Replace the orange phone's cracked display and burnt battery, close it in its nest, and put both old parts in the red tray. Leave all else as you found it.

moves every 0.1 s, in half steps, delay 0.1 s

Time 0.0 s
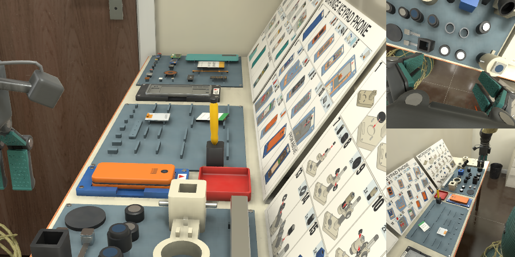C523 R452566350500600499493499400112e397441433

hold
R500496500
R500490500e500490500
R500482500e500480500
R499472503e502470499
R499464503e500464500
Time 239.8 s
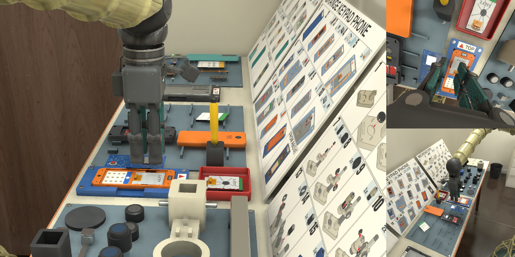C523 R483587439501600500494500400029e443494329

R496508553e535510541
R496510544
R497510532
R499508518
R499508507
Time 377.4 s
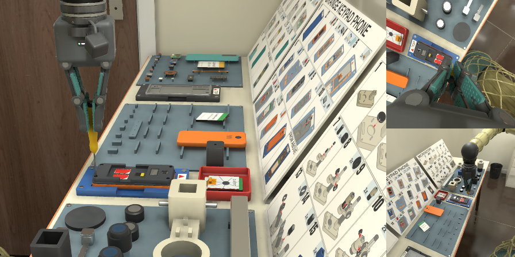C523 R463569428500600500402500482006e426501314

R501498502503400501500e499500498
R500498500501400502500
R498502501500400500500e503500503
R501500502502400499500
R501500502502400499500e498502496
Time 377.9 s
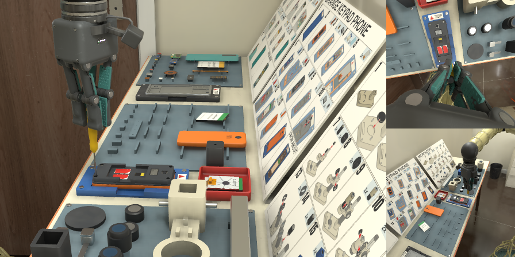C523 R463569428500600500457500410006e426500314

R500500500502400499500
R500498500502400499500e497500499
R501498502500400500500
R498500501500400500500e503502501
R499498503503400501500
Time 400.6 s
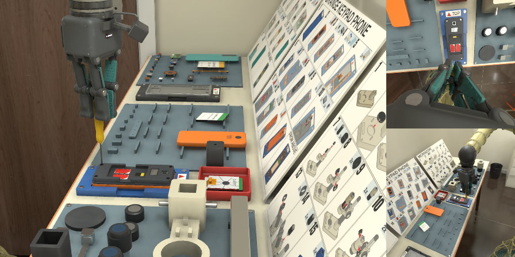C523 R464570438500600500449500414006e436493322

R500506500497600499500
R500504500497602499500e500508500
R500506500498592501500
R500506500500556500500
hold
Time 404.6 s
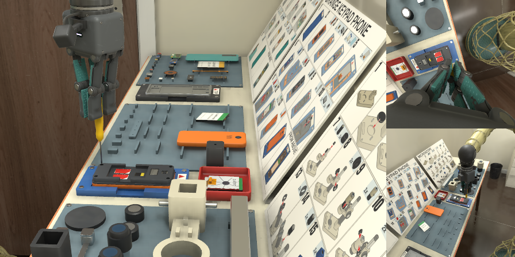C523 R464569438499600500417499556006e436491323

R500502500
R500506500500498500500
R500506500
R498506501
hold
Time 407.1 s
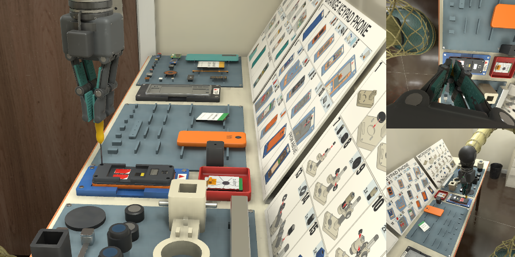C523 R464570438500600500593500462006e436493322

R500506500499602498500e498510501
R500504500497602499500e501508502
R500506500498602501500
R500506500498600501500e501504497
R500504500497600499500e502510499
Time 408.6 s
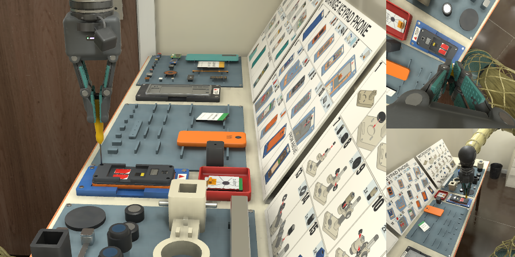C523 R464570438500600500401500487006e436495322

hold
R498500501
R500494500500492500500
R500494500500458500500
R499496503500420500500e502498499
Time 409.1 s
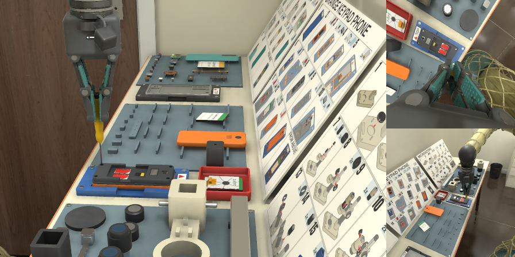C523 R464569438500600500402500481006e435495322

R499498503502404499500
R500500500502400499500e498502501
R500500500502400499500
R501500502500400500500e503502501
R501498502500400500500
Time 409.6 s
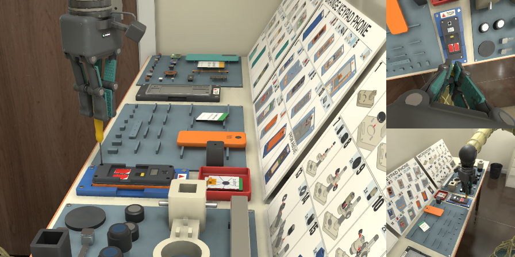C523 R464569438501600500455500411006e435494322

R501500502501400502500e500500496
R500500500503400501500
R500500500502400499500e497500499
R498500501502400499500
R499498503502400499500e499504498
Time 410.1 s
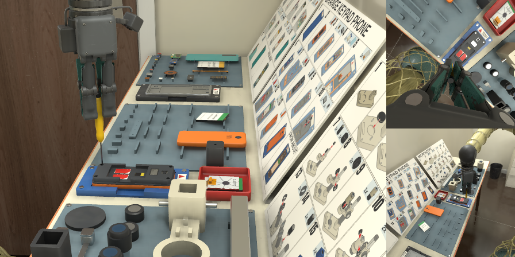C523 R464569438501600500547500412006e435494322

R501496502502400499500
R500502500500400500500e501498502
R500502500500400500500e501502502
R501498502503400501500e500504500
R501498502503400501500
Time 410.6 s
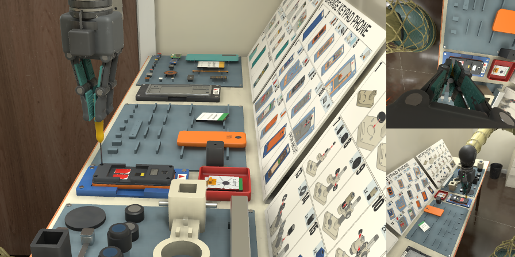C523 R464569438500600500599500488006e435494322

R498502501502400499500e499500498
R498500501502400499500e499504498
R500498500502400499500e499502498
R501500502502400499500
R499500503500400500500e502500499
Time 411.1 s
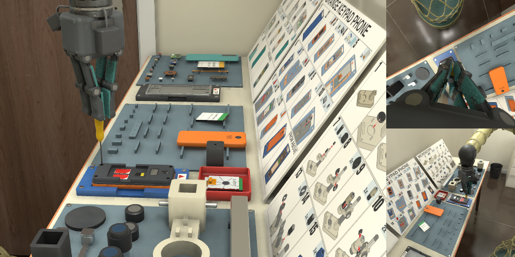C523 R464569438500600501567500574006e435494322

R498500501500400500500
R500500500502402499500e499502503
R500498500503400501500
R498498501503400501500e499504498
R501498502502400499500
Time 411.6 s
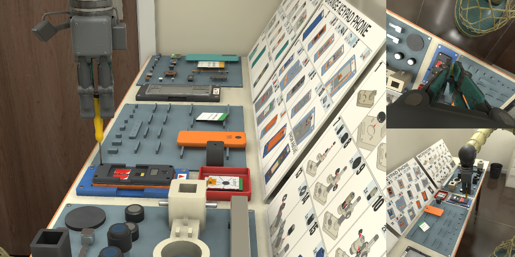C523 R464569438499600500478500598006e435493322

R500502500502400499500e502500504
R500500500500400500500e501504497
R500498500500410500500
R498500501500446500500
R498504501
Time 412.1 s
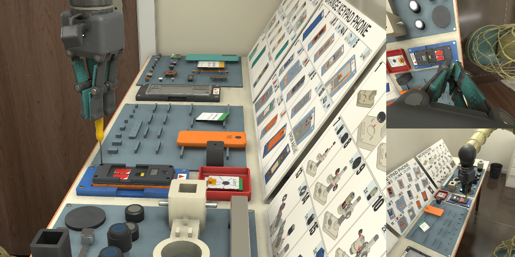C523 R464569438500600499411500546006e436493322

R501506502
R501508502
hold
hold
R500506500
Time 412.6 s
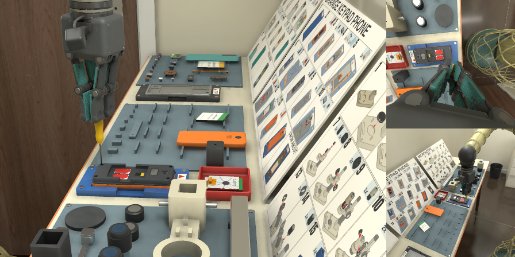C523 R464570438500600499410500543006e436493323

R500506500502508499500e496510495
R500506500500546500500e497512497
R501506502500584500500
R501506502500598500500e498506496
R501506502499600498500
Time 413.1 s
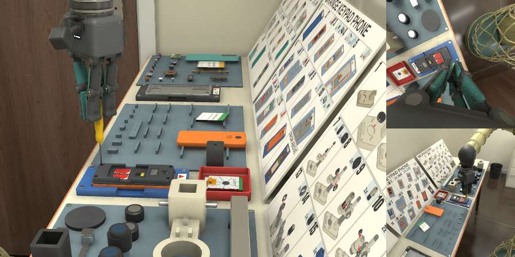C523 R464570438499600500435500576006e436493322

R500506500497602499500e500504500
R500506500498602501500e499508498
R500506500500602500500e497510499
R500506500500602500500e498506501
R498506501497602499500e499506498
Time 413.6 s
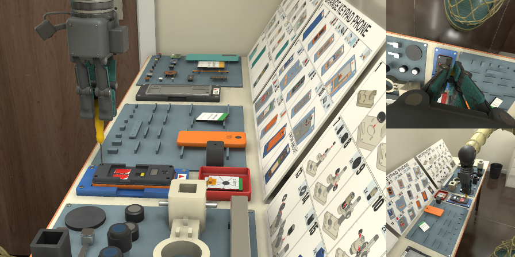C523 R464570438499600500525500597006e436494322

R499506503498602501500e501504502
R501506502498602501500e501506497
R500506500500600500500
R500506500500600500500e497504499
R498506501498600501500e498510496
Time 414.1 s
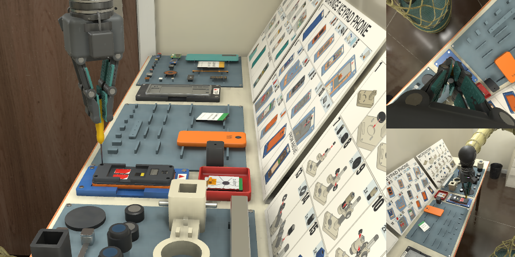C523 R464570438500600501594500535006e435494322

R498506501498602501500
R500506500498600501500e501504502
R501506502498600501500
R500506500500600500500e499508503
R500506500499602498500e499510498
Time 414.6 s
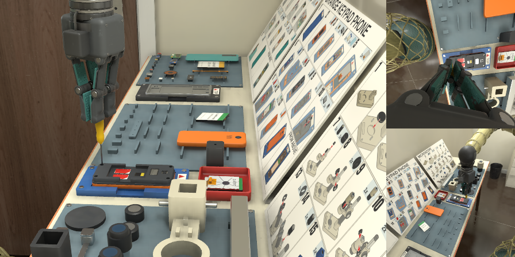C523 R464570438500600500583500444006e435495322

R498506501499602498500
R501506502500600500500e500504500
R501506502498600501500e501510497
R501506502498600501500
R500506500499600498500e499504498
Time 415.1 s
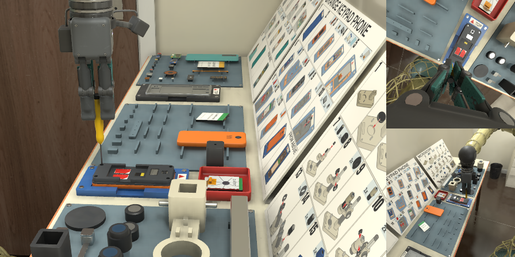C523 R464570438500600499502499400006e436496322

R500506500499600498500e497510497
R500506500500602500500e498510501
R500506500500602500500e498508501
R500506500497600499500e501504497
R500506500497600499500
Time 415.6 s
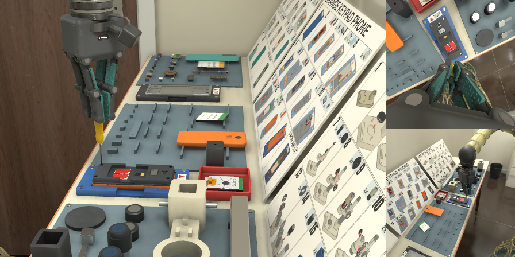C523 R464570438500600500419500441006e435496322

R501506502498588501500e500504500
R500506500500550500500
hold
hold
hold
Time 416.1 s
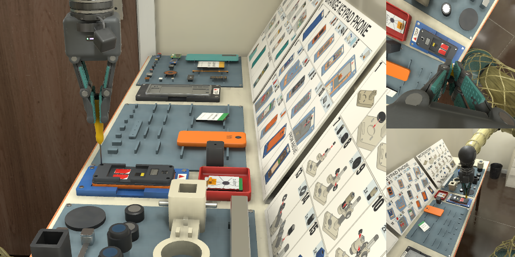C523 R464570438500600500401500488006e435497322

hold
R501506502500500500500
R501504502
R500498500
R500494500500486500500
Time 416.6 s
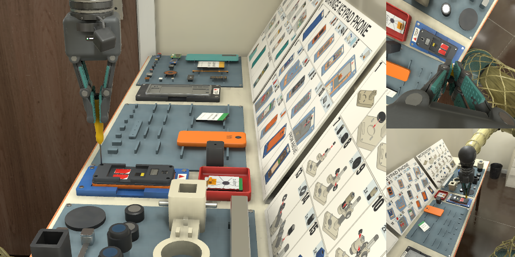C523 R464570438500600499401500488006e436497322

R498492501500448500500e501494502
R499496503502414499500e500500500
R501500502502402499500
R500500500502402499500e499500503
R500498500500402500500e500502500
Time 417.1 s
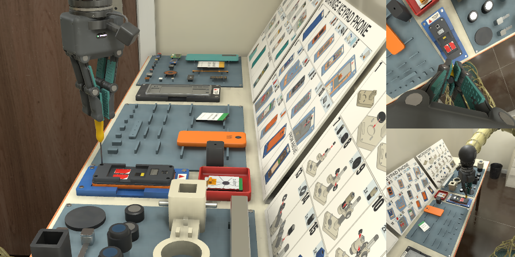C523 R464569438500600500428500431006e435496322

R500498500501400502500e501502502
R501498502503400501500
R501502502502400499500e500500500
R500498500502400499500e499504498
R498500501502400499500
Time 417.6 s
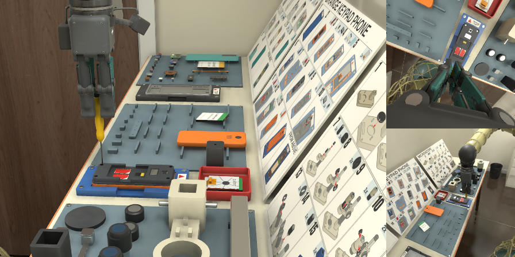C523 R464569438500600500514500401006e435496322

R498502501502400499500e499502498
R501500502500400500500e501504497
R501500502500400500500
R500500500502400499500e498500501
R500498500502400499500e498504501
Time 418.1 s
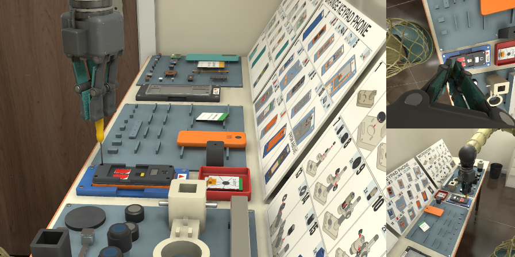C523 R464569438501600500589500455006e435496322

R498500501503400501500
R499498503501400502500e503498501
R501498502502400499500e502504504
R501500502502400499500
R498500501502400499500e500502500
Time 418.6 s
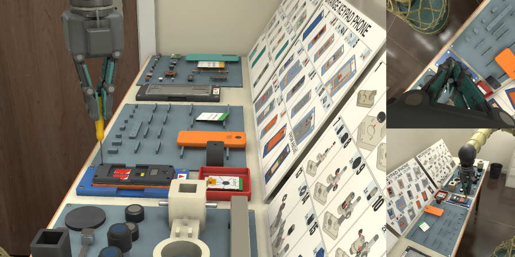C523 R464569438500600501588500547006e435496322

R500500500502400499500
R500500500502400499500e499504498
R498500501502400499500
R498500501500400500500e502500499
R500500500500400500500
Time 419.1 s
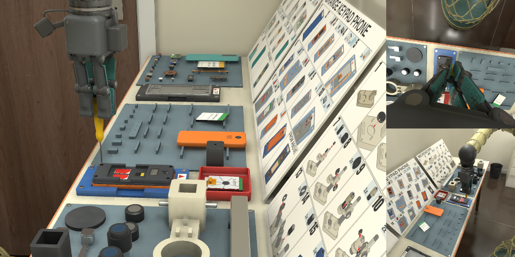C523 R464569438500600500513500599006e435496322

R501500502503400501500e499502498
R500498500503400501500e499504503
R500498500502400499500
R500498500502400499500e500500500
R498500501500416500500
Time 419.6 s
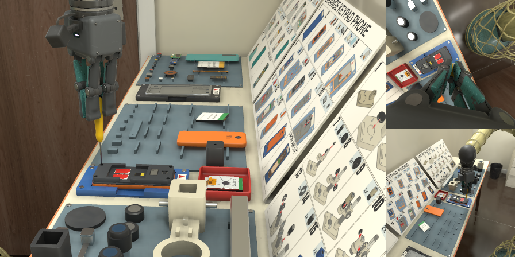C523 R464569438500600500426500568006e435495322

R498504501500454500500
R501504502
R500506500
R500508500
hold
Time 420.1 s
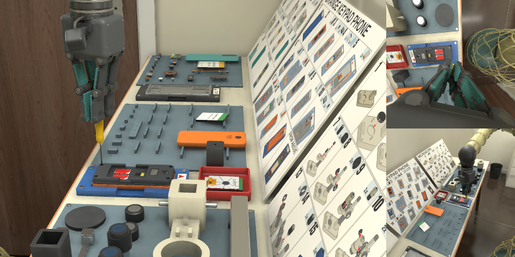C523 R464570438500600500410500543006e436496322

hold
hold
hold
hold
R498504501500542500500e499510503
R498504501498586501500e500510500
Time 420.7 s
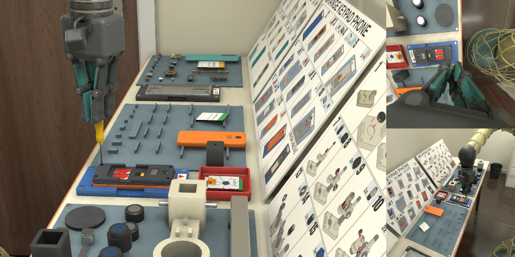C523 R464570438500600500412500547006e436495322

R500506500498600501500
R501506502498600501500e501504497
R499506503497602499500
R500506500497602499500e498506496
R500506500500594500500
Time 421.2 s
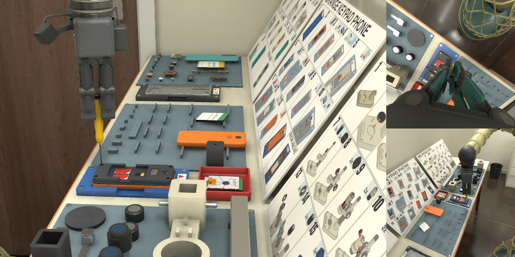C523 R464570438500600500485500599006e436496322

R500504500500570500500e497506497
R500506500500546500500
R501506502498536501500
R501506502498534501500e503504501
R500506500499534498500
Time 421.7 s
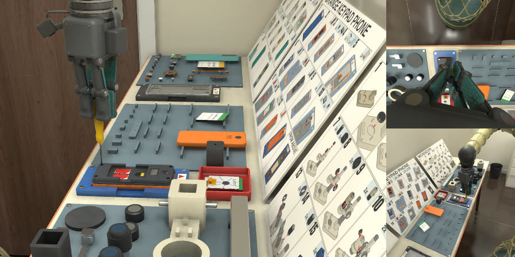C523 R464570438499600500539500592006e435496322

R500504500499534498500
R500504500500534500500e500506500
R501506502500534500500
R500506500500534500500
R500506500500534500500
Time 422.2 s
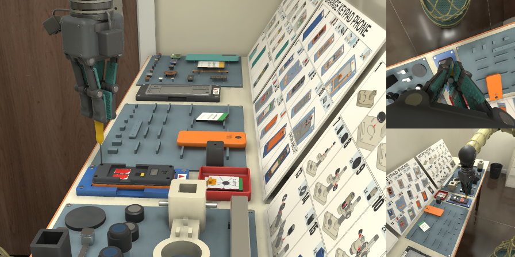C523 R464570438500600501566500575006e435497322

R500506500498534501500e503506501
R501506502498534501500
R501506502498532501500
R500506500499544498500e499506503
R500506500499570498500
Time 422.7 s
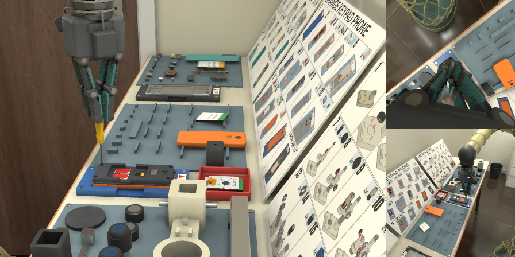C523 R464570438500600500586500550006e436497322

R500506500500588500500e499506498
R500506500498572501500
R501500502500480500500e499498498
hold
R500500500
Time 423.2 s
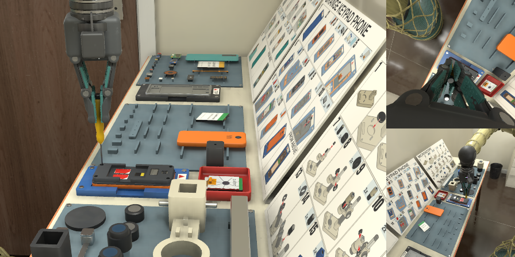C523 R464570438500600501598500522006e435497322

hold
hold
hold
R498502501498538501500
R498504501496576500500e505498506
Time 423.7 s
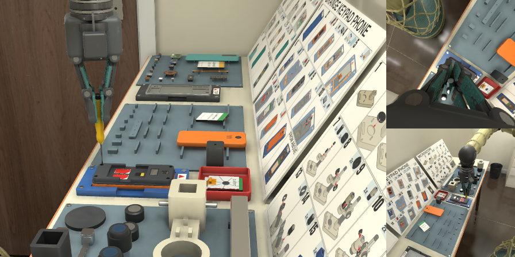C523 R464570438500600501598500519006e435497322

R498504501496588500500
R500504500498588501500e502506499
R502506499500588500500
R500506500500590500500e498504501
R498504501498590501500e500508500
